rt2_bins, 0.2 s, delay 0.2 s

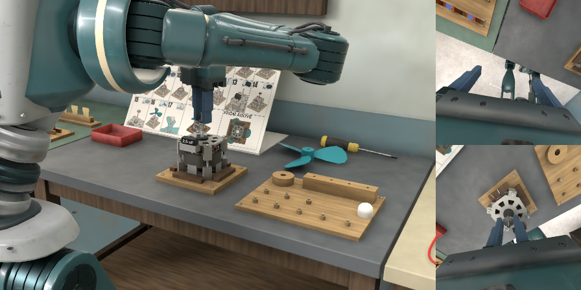R 380 -189 145, 0 -1 -100, -53 -85 1, 23. L 320 200 244, 0 0 -100, 0 -100 0, 110. Base. Camera -601 -594 435, 89 33 -32, 35 -93 1

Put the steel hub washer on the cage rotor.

0 129 128 125 128 128 128 212 128 128 128 128 128 128 0 128 128 128
